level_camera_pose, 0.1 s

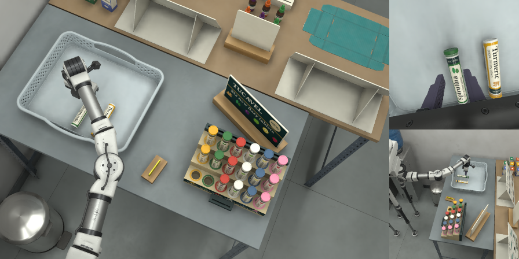R -302 1552 735, 0 100 0, 91 0 -42, 35. Base. Camera 2494, 7 93 37, 100 -7 0
R424888434500600500591500458035 B500500500

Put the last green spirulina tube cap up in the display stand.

R425891434500600501591500458035
